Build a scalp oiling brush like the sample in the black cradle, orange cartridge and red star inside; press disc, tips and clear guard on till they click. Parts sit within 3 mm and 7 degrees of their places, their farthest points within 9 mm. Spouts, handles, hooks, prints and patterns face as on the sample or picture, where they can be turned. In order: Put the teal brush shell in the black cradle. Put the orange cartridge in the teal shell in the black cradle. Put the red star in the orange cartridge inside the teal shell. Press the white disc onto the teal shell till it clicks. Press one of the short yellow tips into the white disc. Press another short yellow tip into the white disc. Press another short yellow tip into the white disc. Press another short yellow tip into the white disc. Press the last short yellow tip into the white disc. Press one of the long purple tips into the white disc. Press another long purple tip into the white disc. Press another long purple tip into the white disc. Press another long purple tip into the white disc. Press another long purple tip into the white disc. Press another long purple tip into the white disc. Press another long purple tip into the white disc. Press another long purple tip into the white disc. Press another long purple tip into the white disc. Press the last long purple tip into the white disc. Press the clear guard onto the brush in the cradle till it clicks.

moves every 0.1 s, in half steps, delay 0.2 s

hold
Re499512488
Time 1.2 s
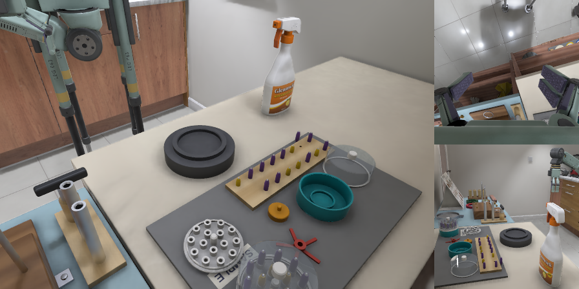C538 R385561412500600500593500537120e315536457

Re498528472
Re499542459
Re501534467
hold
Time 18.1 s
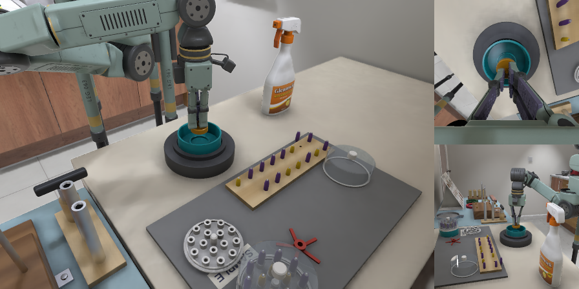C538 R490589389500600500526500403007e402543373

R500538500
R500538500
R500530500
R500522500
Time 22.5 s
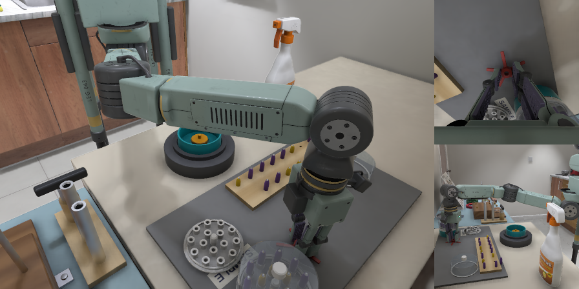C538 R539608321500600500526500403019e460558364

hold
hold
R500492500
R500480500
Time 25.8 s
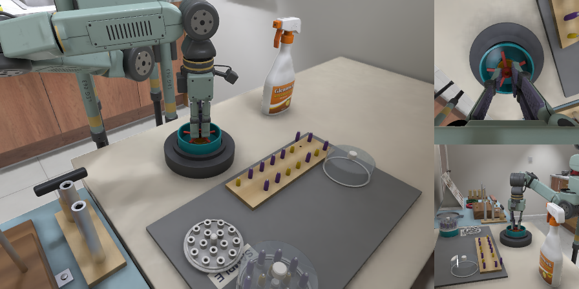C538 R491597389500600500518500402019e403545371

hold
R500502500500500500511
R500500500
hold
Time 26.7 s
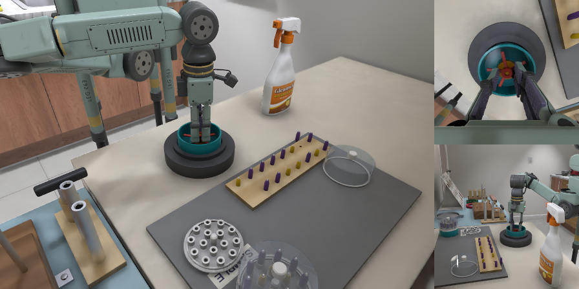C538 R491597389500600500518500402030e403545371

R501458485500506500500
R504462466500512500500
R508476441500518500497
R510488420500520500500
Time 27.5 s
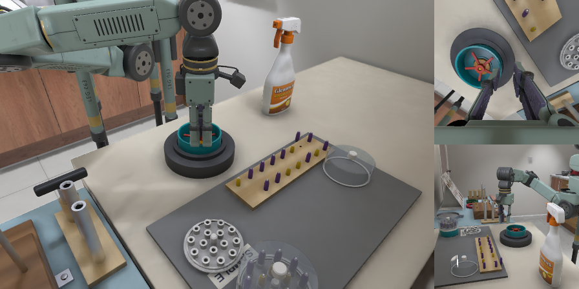C538 R493589368500600501499501400027e404543372

R511522404498522499500
R511524403498520499500
R511526403497520501500
R511526403497520501500
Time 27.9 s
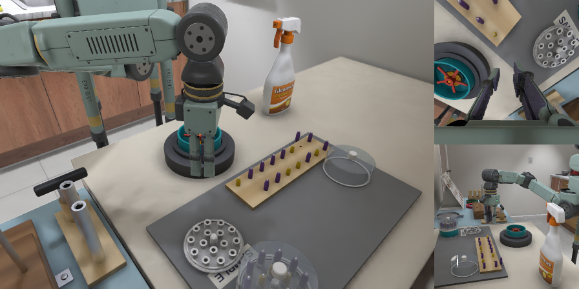C538 R496593345500600501482501402027e409545369

R510526406498520499500
R511526409498522499500
R510522429498520499500
R508518454497514501500
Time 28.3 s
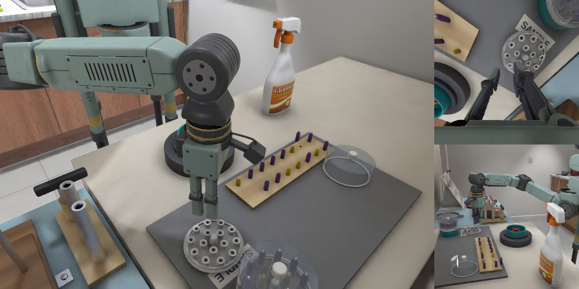C538 R498598328500600501469501405027e417549365

R503512477497508501500
R502506492498504499500
hold
hold
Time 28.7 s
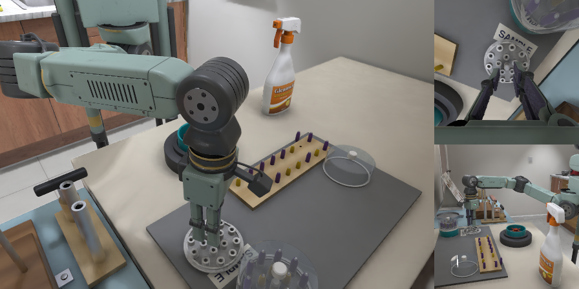C538 R499600322500600500462500407027e420550364

hold
R502516501
R502530501500500500473
R500526500
hold
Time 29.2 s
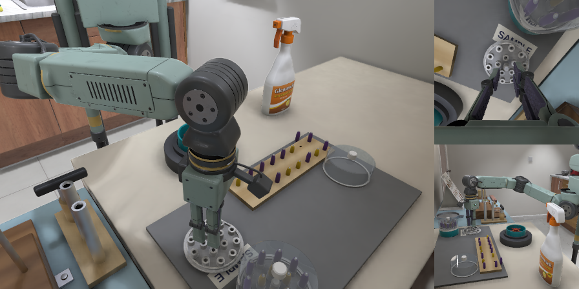C538 R500604322500600500462500407027e420552364

hold
hold
hold
hold
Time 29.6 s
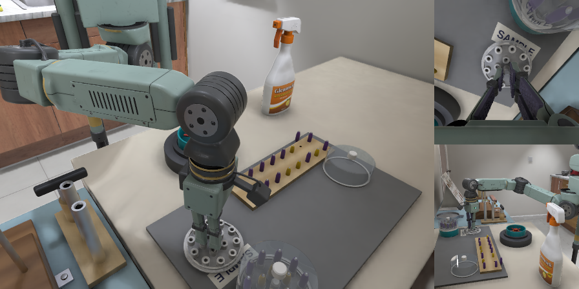C538 R499605322500600500462500407012e420552364

hold
R500498500
R500486500
R502472501500498500500
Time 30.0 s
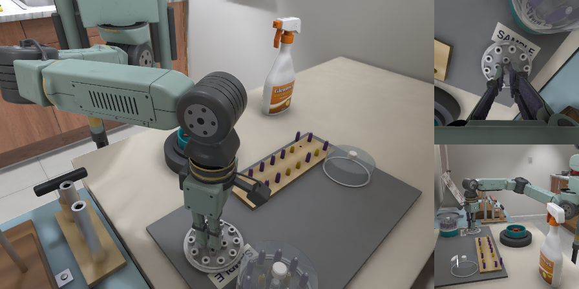C538 R499605322500600500462500407011e420552364

R500464509500494500500
R497460523500488500500
R492458550500482500500
R490454576500476500500
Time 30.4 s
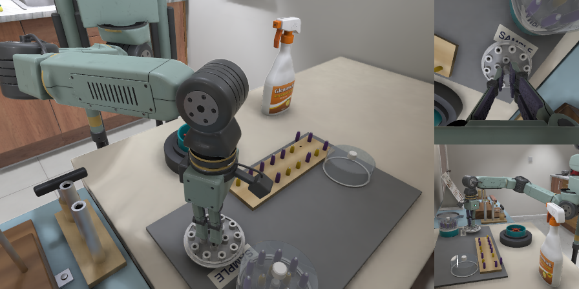C538 R499598324500600500466500406011e419549365

R487456596500472500500
R485458605502470501500
R487464605502472501500
R488468604502472501500
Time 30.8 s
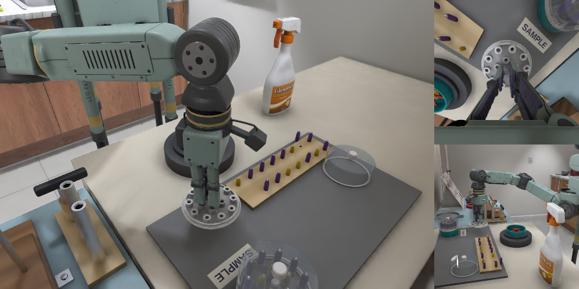C538 R497590339501600499482499402011e411544369

R488474604502472501500
R487480605504472502500
R486490607504472502500
R486498603502472501500
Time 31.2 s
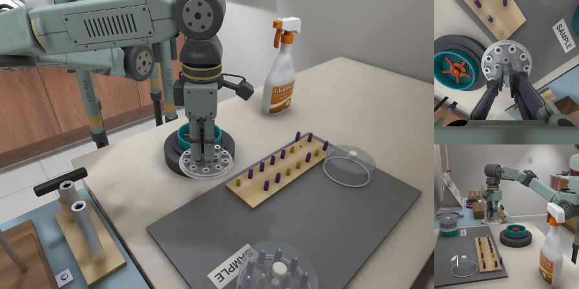C538 R494584361500600499502499400011e405540372

R488506599503472499500
R488512590503472499500
R491516565502478501500
R497516537502484501500
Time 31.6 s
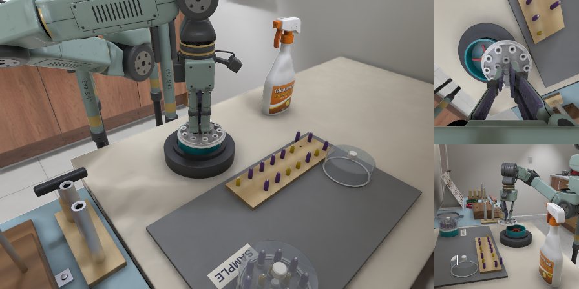C538 R490584384500600499525499403011e402541374

R500510518
hold
hold
hold
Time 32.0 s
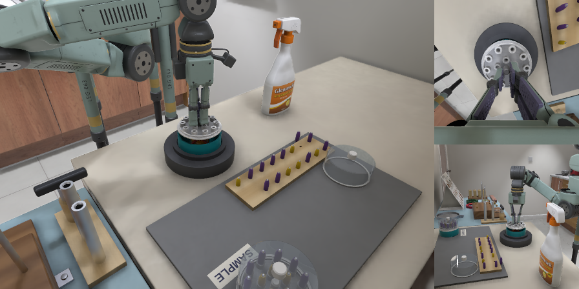C538 R490586389500600500531500405011e402542373

R501506498500498500500
R501512498
R500514500
R498514499
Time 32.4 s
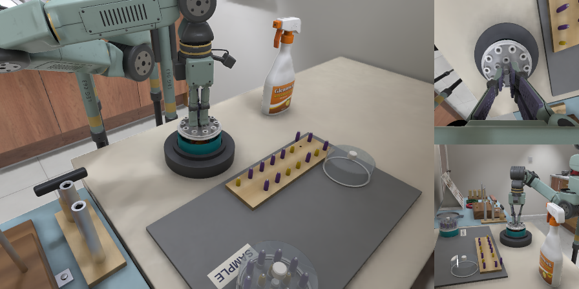C538 R490588389500600500532500405011e402542373

R498516499
R500516500
R500514500
hold
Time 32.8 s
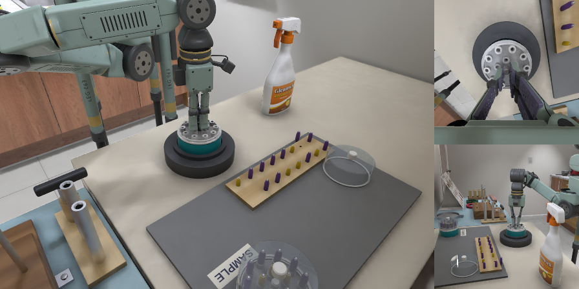C538 R490590389500600500532500405011e402543372

hold
R500518500
R500524500
R500528500
R500532500
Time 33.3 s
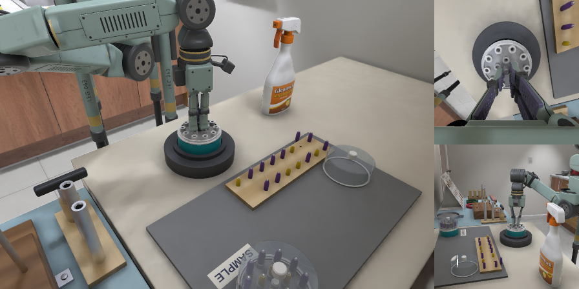C538 R490590389500600500532500405011e402544372

R500534500
hold
hold
R500518500
R500504500501500503512
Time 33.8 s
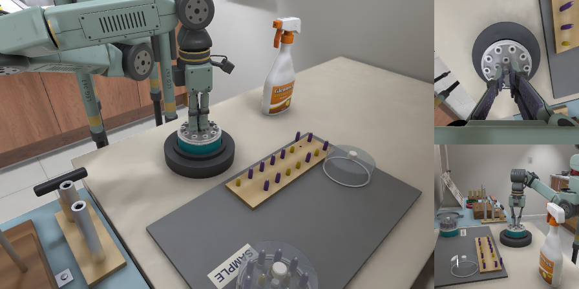C538 R490590389501600499532499405011e402544372

R500500500
hold
hold
R501496498
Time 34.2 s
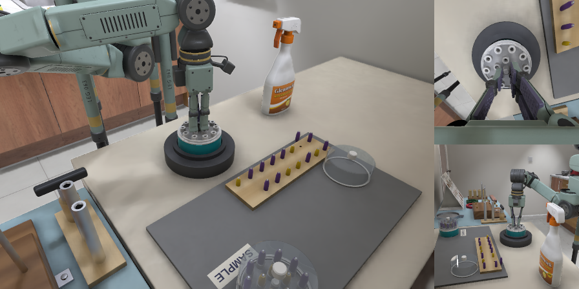C538 R490590389500600500532500405021e402544373

R505476494500504500500
R510454485500510500497
R524450465500516500500
R539460446500518500500
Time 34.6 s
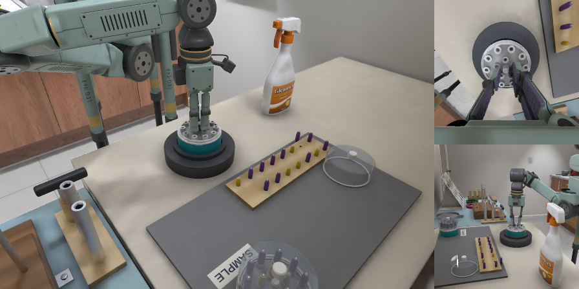C538 R490587388500600500530500405023e403541373

R547486434500520500500
R549514431500522500500
R550538429500522500500
R551554427498522499500
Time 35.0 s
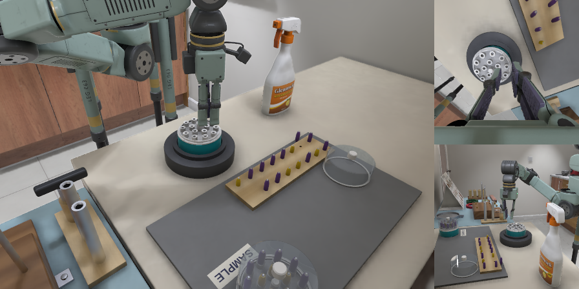C538 R500581375500600501515501401020e411538371

R550562429498522499500
R545564438498520499500
R533558456498516499500
R517548475498512499500
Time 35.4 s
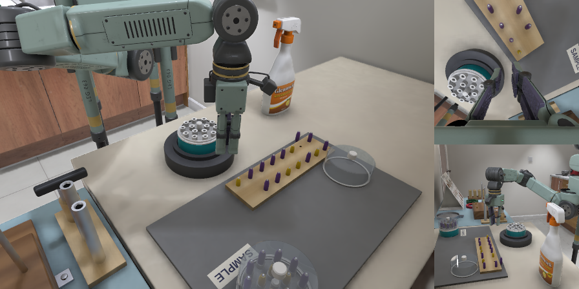C538 R510593361499600501500501400020e421542367

R507526490
R502510496
hold
hold
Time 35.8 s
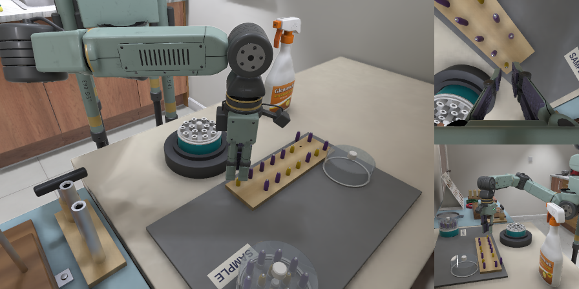C538 R512599358499600501494500400020e423544366

R500518500
R499534502
R499536502500502500500
R497526501
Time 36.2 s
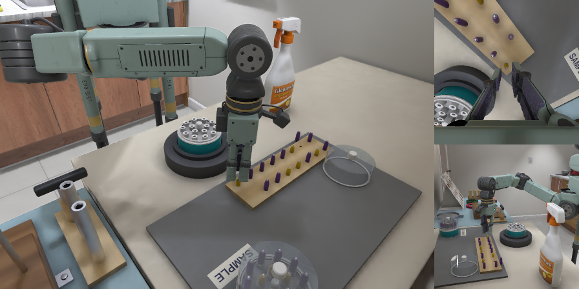C538 R512603358500600500494500400020e423546365

R500514500
R500506500
hold
R500500500500500500479
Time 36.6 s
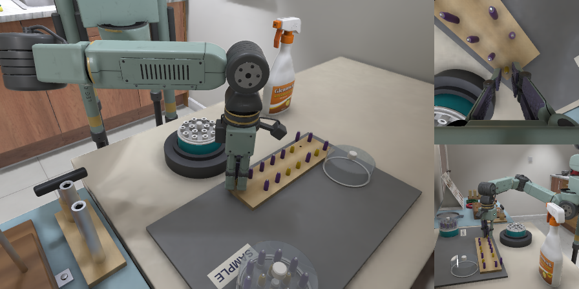C538 R512606358500600500494500400020e422547365

hold
hold
hold
hold
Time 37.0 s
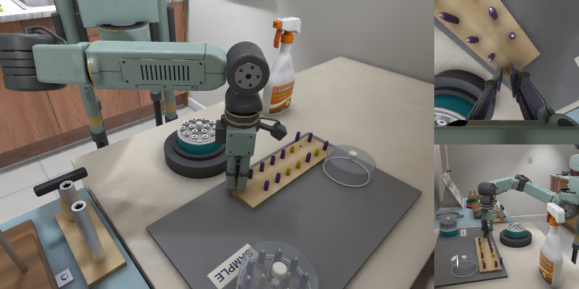C538 R512606358500600500494500400010e422547365

hold
R500498500
R500484500
R497468501
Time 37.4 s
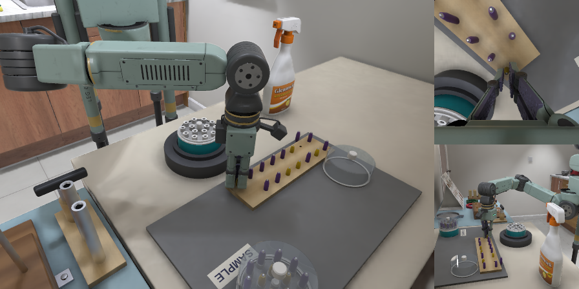C538 R512606358500600500494500400009e422547365

R495450506500504500500
R487438516500510500500
R472430537500516500500e472466519
R455430558500520500500e460482518
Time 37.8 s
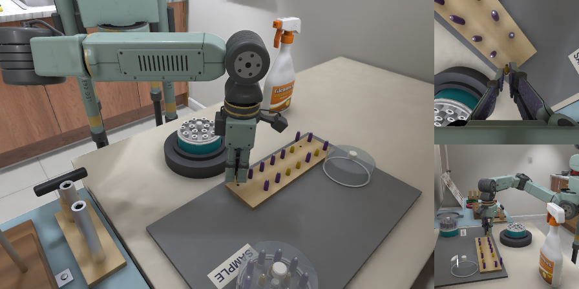C538 R511597359500600500490500400009e421543367

R444436570500524500500e452494516
R439444575502524501500e448486523
R439458576502524501500e446476531
R440472577502524501500
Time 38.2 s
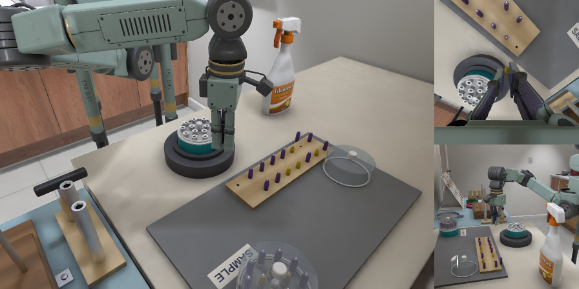C538 R502584371501600499477499403009e411539371

R442490574502524501500
R449506566504522502500
R462518548504520502500
R479524528502514501500e482518500
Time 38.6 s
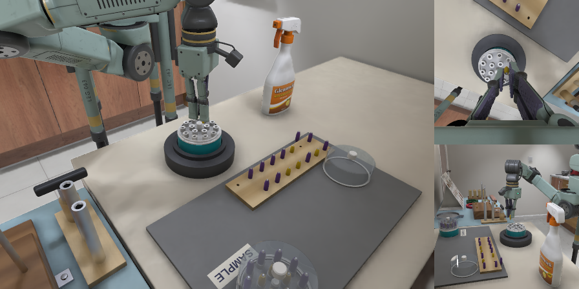C538 R488580387501600499459499409009e399535378

R492526512502508501500e497534483
R498524504e501534480
R499516502e504520488
hold
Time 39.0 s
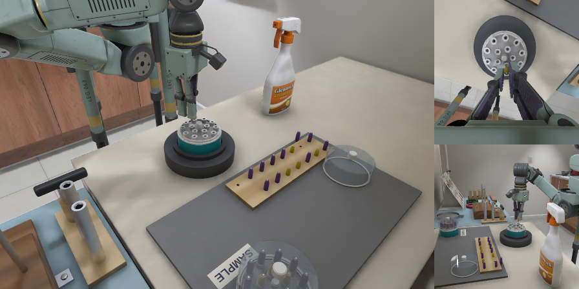C538 R485584391500600500453500412009e397540376

R500500500
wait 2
R501502498
R501504498
R503510499
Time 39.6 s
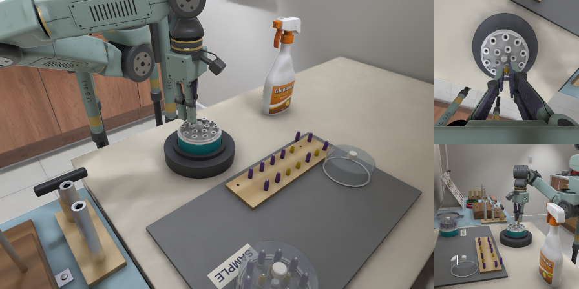C538 R485586391500600500453500412009e398541376

R502514501
R500512500
R498510499
R498516499
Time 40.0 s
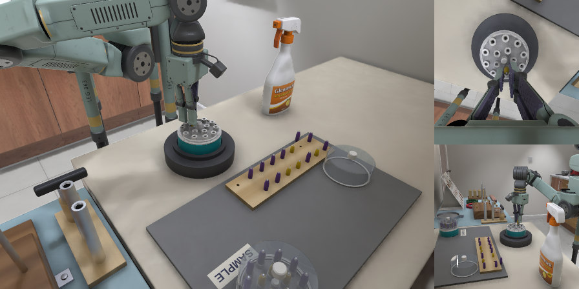C538 R486587391500600500453500412009e398541376

R498522499
R501522498
hold
hold
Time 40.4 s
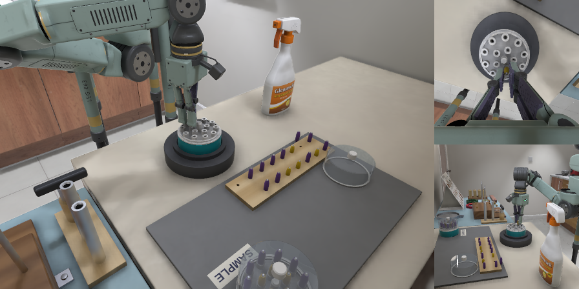C538 R485589391500600500453500412009e397542375

R501504498
R501500498500500500510
R501500498500500500504
hold
hold
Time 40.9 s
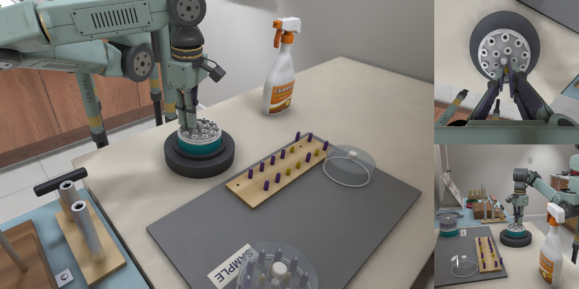C538 R485589391500600500453500412012e397542375

R500496500
R500480500500498500500
R505462498500496500500
R523454489500486500500
